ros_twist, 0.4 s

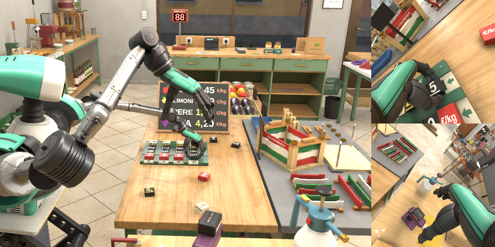R 516 -153 462, 0 0 -100, 100 0 0, 96, tips 15 -12 123, 21 106 124, 4 106 125, -13 107 122, -28 104 102. L 549 530 31, 1 1 -100, -100 0 -1, 40, tips 16 -20 124, 24 -75 125, 7 -75 125, -10 -43 56, -22 -42 51. Base. Camera 524 -1048 775, -1 94 -35, 100 2 2

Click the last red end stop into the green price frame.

right_twist: {linear: {x: 0.000, y: 0.000, z: 0.000}, angular: {x: 0.00, y: 0.00, z: 0.00}}
right_gripper: {position: 0.096}
right_thumb: {thumb_x: 0.000, thumb_y: 0.000, thumb_z: 0.000}
right_index: {index_x: 0.000, index_y: 0.000, index_z: 0.000}
right_middle: {middle_x: 0.000, middle_y: 0.000, middle_z: 0.000}
right_ring: {ring_x: 0.000, ring_y: 0.000, ring_z: 0.000}
right_little: {little_x: 0.000, little_y: 0.000, little_z: 0.000}
left_twist: {linear: {x: 0.000, y: 0.000, z: 0.017}, angular: {x: 0.00, y: 0.00, z: 0.00}}
left_gripper: {position: 0.049}
left_thumb: {thumb_x: 0.001, thumb_y: 0.005, thumb_z: 0.000}
left_index: {index_x: 0.000, index_y: 0.000, index_z: 0.000}
left_middle: {middle_x: 0.000, middle_y: 0.000, middle_z: 0.000}
left_ring: {ring_x: 0.000, ring_y: 0.004, ring_z: 0.022}
left_little: {little_x: 0.000, little_y: 0.006, little_z: 0.016}
cmd_vel: {linear: {x: 0.000, y: 0.000}, angular: {z: 0.000}}
